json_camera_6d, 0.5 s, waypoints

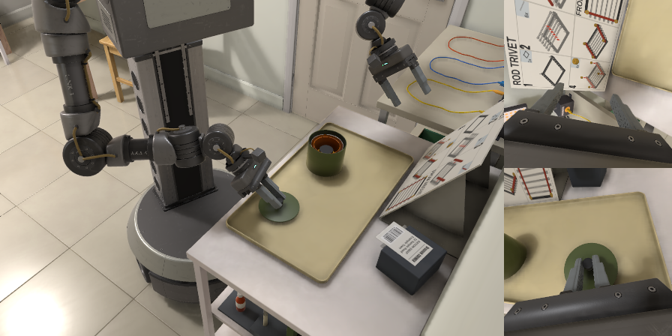R 65 79 1104, 69 68 24, -39 63 -67, 18. L 413 -189 1162, 54 83 13, -50 20 84, 86. Base. Camera 1545, 0 -73 -69
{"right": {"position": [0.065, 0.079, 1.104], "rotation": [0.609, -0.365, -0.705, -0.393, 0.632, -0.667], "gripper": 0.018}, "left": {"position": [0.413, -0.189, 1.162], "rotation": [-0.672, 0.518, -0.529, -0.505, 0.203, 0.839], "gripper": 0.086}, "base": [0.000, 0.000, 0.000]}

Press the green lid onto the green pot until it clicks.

{"right": {"position": [0.130, -0.042, 1.098], "rotation": [0.659, -0.514, -0.550, -0.073, 0.684, -0.726], "gripper": 0.001}, "left": {"position": [0.413, -0.189, 1.162], "rotation": [-0.672, 0.518, -0.529, -0.505, 0.203, 0.839], "gripper": 0.086}, "base": [0.000, 0.000, 0.000]}
